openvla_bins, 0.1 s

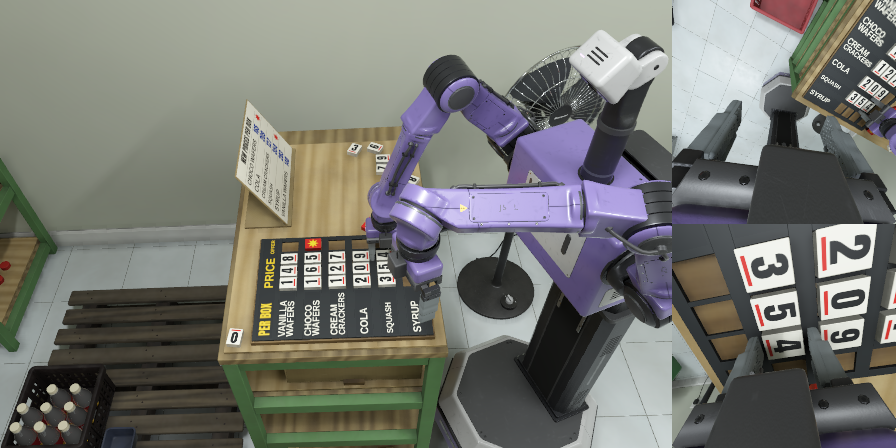R 129 79 1550, 5 66 75, -100 4 3, 54. L 137 120 1034, 5 66 75, -35 -69 63, 94. Base. Camera 1262, -5 -66 -75

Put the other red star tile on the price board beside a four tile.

126 118 127 127 117 117 146 128 128 128 128 128 128 255 128 128 128
